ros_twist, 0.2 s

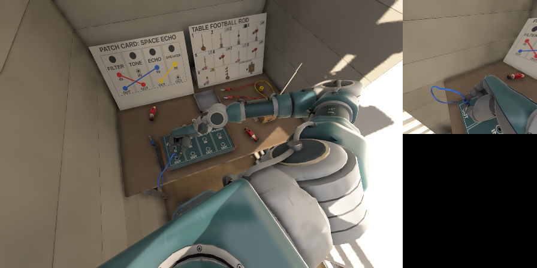R 323 -45 852, -39 55 -74, 80 60 3, 1, tips 14 36 124, 16 59 126, 6 45 63, -10 43 56, -22 42 51. Head -30 63. Camera 107 -36 1397, 39 -22 -89, -50 -87 0

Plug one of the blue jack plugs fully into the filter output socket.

twist: {linear: {x: 0.006, y: 0.001, z: -0.003}, angular: {x: 0.04, y: 0.19, z: 0.00}}
gripper: {position: 0.000}
thumb: {thumb_x: 0.000, thumb_y: 0.000, thumb_z: 0.000}
index: {index_x: 0.000, index_y: 0.000, index_z: 0.000}
middle: {middle_x: 0.000, middle_y: 0.000, middle_z: 0.000}
ring: {ring_x: 0.000, ring_y: 0.000, ring_z: 0.000}
little: {little_x: 0.000, little_y: 0.000, little_z: 0.000}
head: {pan: 0.00, tilt: 0.00}
